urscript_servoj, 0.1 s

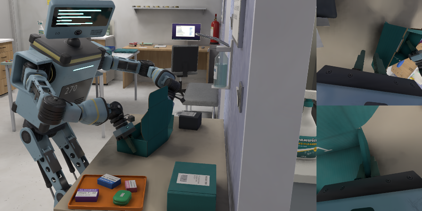R joints 96 38 -95 110 35 -74 83, 548 -152 29, 56 -1 -83, -2 -100 0, 9. L joints 95 52 -83 91 109 -62 29, 524 207 68, -2 -58 -81, -1 -81 58, 24. Torso joints 425. Base. Camera 1273 -1457 672, -41 87 -28, 91 43 1
servoj([1.6688, 0.6599, -1.6518, 1.9194, 0.6174, -1.2870, 1.4560]) # right
rq_move(234) # right
servoj([1.6592, 0.9125, -1.4401, 1.5960, 1.9039, -1.0908, 0.5005]) # left
rq_move(199) # left
set_torso([0.425])
set_base([0.000, 0.000, 0.0000])

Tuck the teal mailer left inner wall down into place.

servoj([1.6604, 0.6565, -1.6584, 1.9181, 0.5864, -1.2864, 1.4712]) # right
rq_move(255) # right
servoj([1.6600, 0.9111, -1.4407, 1.5949, 1.9013, -1.0913, 0.5022]) # left
